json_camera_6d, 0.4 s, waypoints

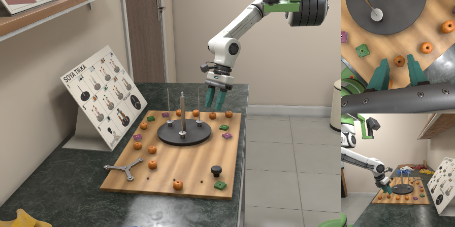R 162 -29 1542, -23 96 13, -70 -26 67, 39. Base. Camera 1494, -6 -91 -41
{"arm": {"position": [0.162, -0.029, 1.542], "rotation": [-0.680, -0.065, -0.731, -0.697, -0.255, 0.671], "gripper": 0.039}, "base": [0.000, 0.000, 0.000]}

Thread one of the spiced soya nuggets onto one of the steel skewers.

{"arm": {"position": [0.164, 0.000, 1.556], "rotation": [-0.680, -0.065, -0.730, -0.696, -0.255, 0.671], "gripper": 0.039}, "base": [0.000, 0.000, 0.000]}
